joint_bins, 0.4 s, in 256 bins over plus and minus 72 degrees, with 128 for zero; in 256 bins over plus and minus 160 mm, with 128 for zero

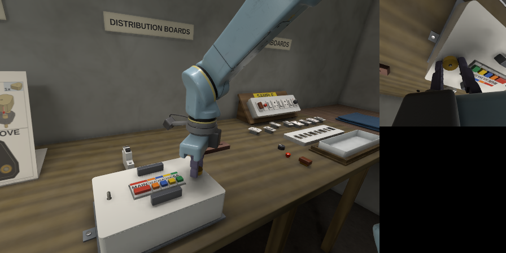R joints 14 11 19 124 -19 54 133, 429 16 89, 0 0 -100, -65 76 0, 28. Torso joints 394. Camera 106 238 333, 81 -48 -35, -49 -87 6

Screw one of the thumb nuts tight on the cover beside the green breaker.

122 126 120 130 131 127 172 63 128
